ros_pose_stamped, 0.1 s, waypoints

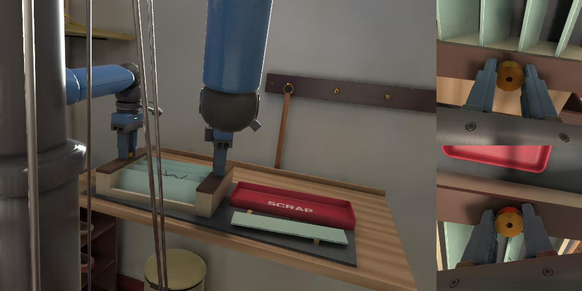R 446 -150 97, 0 0 -100, -96 -28 0, 31. L 466 131 96, 0 0 -100, -99 11 0, 31. Base. Camera -401 -285 390, 95 16 -26, 19 -98 9
right_pose: {position: {x: 0.4459, y: -0.1502, z: 0.0971}, orientation: {x: 0.800, y: -0.600, z: 0.000, w: 0.001}}
right_gripper: {position: 0.0312}
left_pose: {position: {x: 0.4665, y: 0.1309, z: 0.0962}, orientation: {x: 0.667, y: -0.745, z: -0.001, w: 0.001}}
left_gripper: {position: 0.0308}
base: {forward: 0.0000, left: 0.0000, turn_left: 0.000}

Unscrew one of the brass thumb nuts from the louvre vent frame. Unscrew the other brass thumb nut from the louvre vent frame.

right_pose: {position: {x: 0.4455, y: -0.1482, z: 0.0966}, orientation: {x: 0.979, y: -0.201, z: 0.000, w: 0.001}}
right_gripper: {position: 0.0002}
left_pose: {position: {x: 0.4668, y: 0.1309, z: 0.0956}, orientation: {x: 0.921, y: -0.390, z: 0.002, w: 0.001}}
left_gripper: {position: 0.0000}
base: {forward: 0.0001, left: 0.0002, turn_left: 0.000}
